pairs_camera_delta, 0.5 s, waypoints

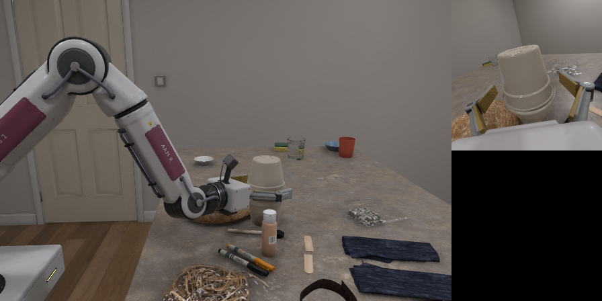R 113 94 935, 72 -6 69, 69 18 -71, 144. Camera 428, 0 -97 -25

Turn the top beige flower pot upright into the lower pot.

position x=+2 y=+0 z=+2 rotation rx=+0.4 ry=+0.2 rz=-0.3 grip=-12
